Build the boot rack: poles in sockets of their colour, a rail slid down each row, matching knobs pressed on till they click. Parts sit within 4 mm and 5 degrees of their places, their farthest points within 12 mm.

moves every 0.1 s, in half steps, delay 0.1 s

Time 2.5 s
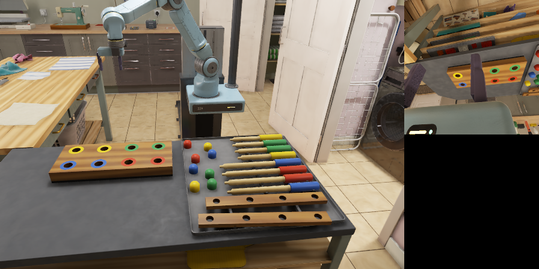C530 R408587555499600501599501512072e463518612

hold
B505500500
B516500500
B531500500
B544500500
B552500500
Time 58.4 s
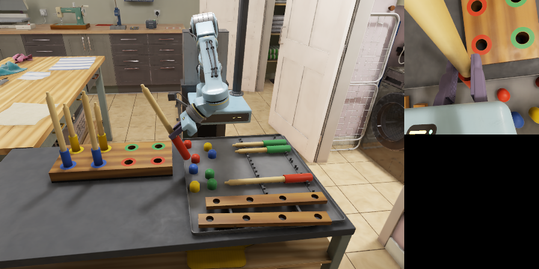C530 R467613457420559488486501599019e502538531

R399470502494500536500
R399474502496498536500
R399486500496498532500e480520486
R405500499497500528500e472530481
R428520498498500518500
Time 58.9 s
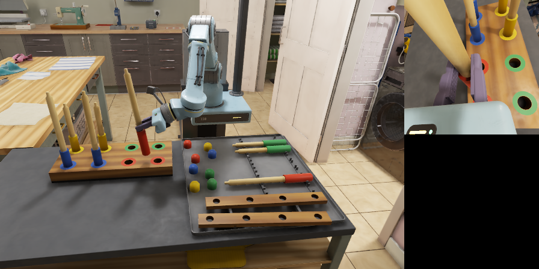C530 R439606457406531486485500599019e497543528

R458532497499500508500
R482522498
hold
hold
hold
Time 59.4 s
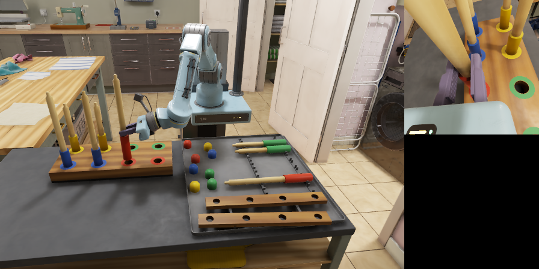C530 R431611457404526486485500599019e495547526

R502512500
R502522502
R502524500
R502518500
R500520500
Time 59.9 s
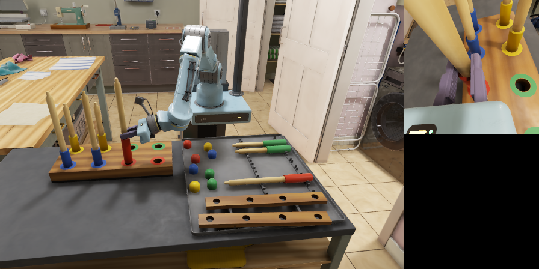C530 R431615457404526486485500599019e495549524

R500526500
R500534500
R500544500
R500552500
R500552498
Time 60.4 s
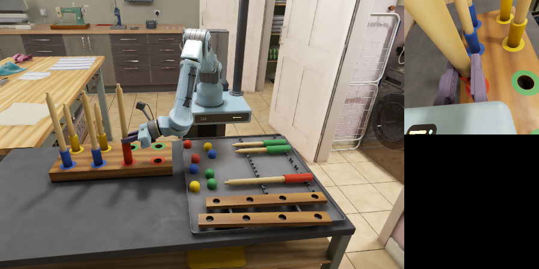C530 R431621457404525486485501599019e495553521

R500548498
R500542500
R500544500502498496500e489518493
hold
hold
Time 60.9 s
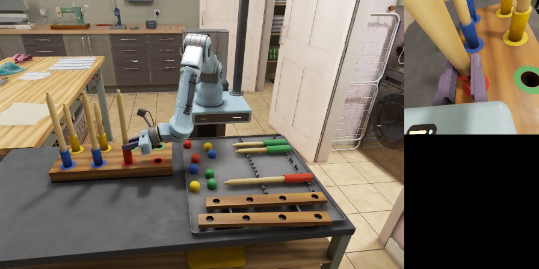C530 R431625457404523485485502599019e495556520

R502518500
R504504500505500495512
R504500500
hold
hold
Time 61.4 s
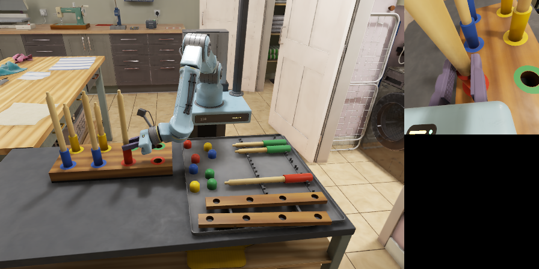C530 R432625457404524486485500599031e495555520

R500500502
R500498502
R504496504
R525494509500500498500
R553494514500500496500
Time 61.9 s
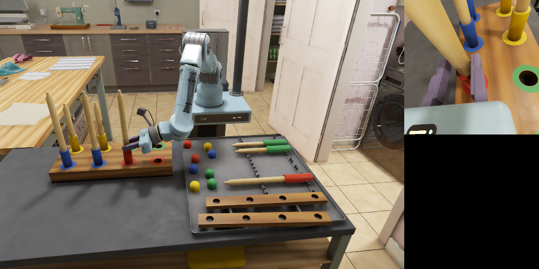C530 R432624458404526486485500599031e496553521

R580496521501500488500
R595502529503500478500e521456527
R601506536504500468500
R601510536506502462500
R599510536506502462500
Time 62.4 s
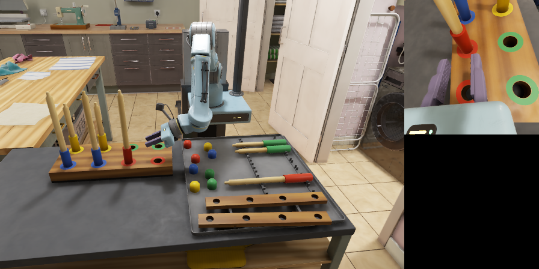C530 R456624465411544486485501599031e502541528

R599510536506500462500
R599510536506500462500e493468529
R601510536507502460500
R601510536505502460500
R603508536505502460500
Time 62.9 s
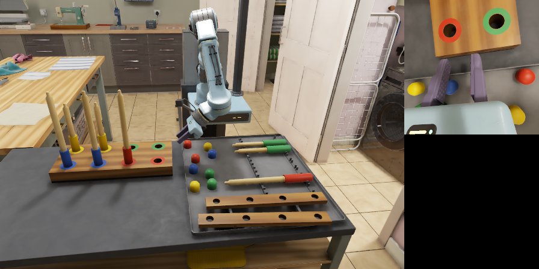C530 R483627475431572489486501599031e501533536

R601508534507500460500
R601508534507500460500
R603508536507502460500e482492512
R603508536507502460500e481496508
R601506534505500460500e483498506
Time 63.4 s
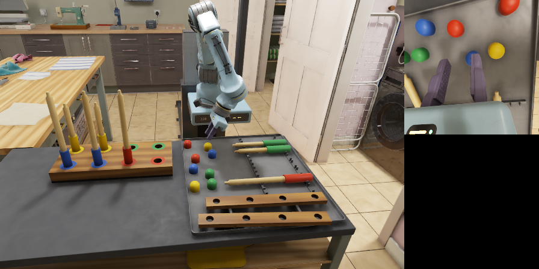C530 R511629484461592494486501599031e499529541

R603506534505500460500e484500502
R604506536507502460500e484504498
R603504536507502460500e485508494
R604504536507500460500e481514490
R601504534505500460500
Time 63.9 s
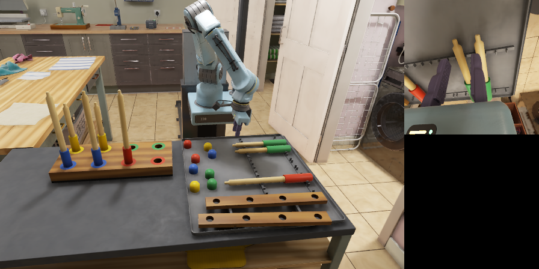C530 R539630494495600498486501599031e496530540

R603512534507502460500
R597520531506502464500
R566534520503500474500
R533542510502500486500
R512530503
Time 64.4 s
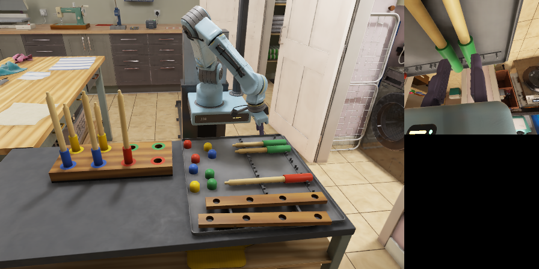C530 R561636502524597502486501599031e495537533

hold
hold
hold
hold
hold
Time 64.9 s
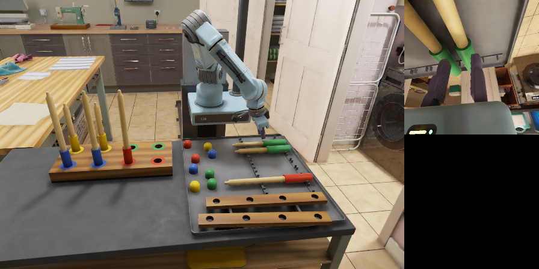C530 R562638502525597503487501599031e495538532

R498520498500500498500
R498540496
R498544496
R500540496
R500534496
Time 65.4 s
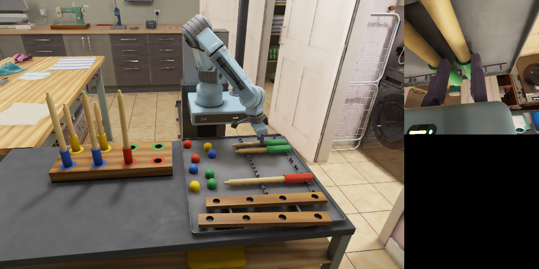C530 R562647501526596503487500599031e496543528

R500530496
R500518498
hold
hold
R500498500500502500469
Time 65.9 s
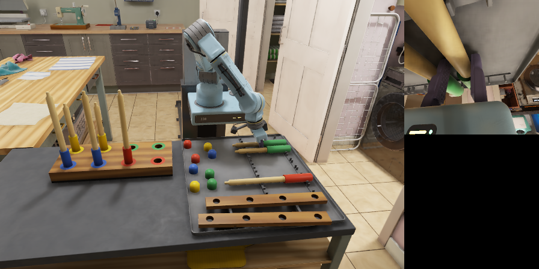C530 R562651500526596503487501599031e498545526

hold
R500500500
hold
hold
hold
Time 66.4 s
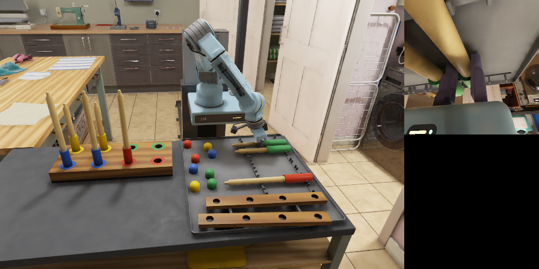C530 R562651500526596503488501599019e498545526

hold
hold
R500474500
R494446499500500502500
R470430497499498510500
R445428492498500518500e481452546
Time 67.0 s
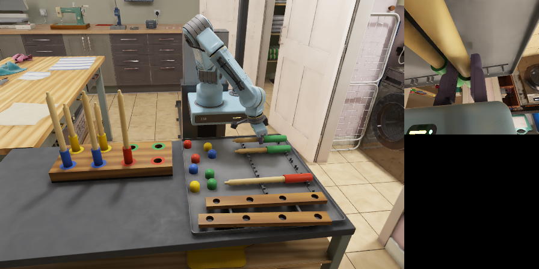C530 R559642500523597502487501599019e495539531

R421444487497500528500e489454545
R403466485496500534500
R395476484496500536500
R395476484494498536500
R397476484494498536500
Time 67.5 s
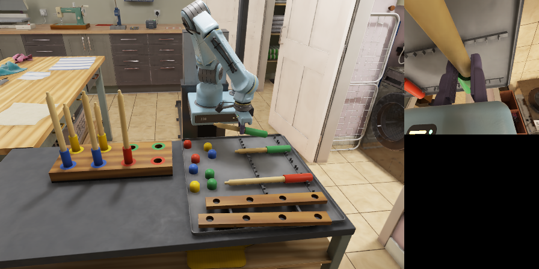C530 R534631496494600498487501599019e495528543

R395476484496500538500
R395476484496500538500
R395476484494498538500
R395474484494498538500e505488513
R395474484496500538500e501494508
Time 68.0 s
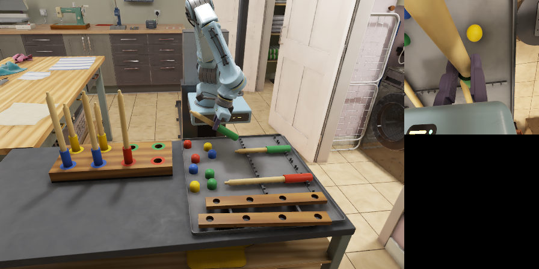C530 R506624493461592494486501599019e497523548

R395474482496500538500
R395474484494498538500
R397474484494498536500
R399474484496500536500
R399472484496498538500
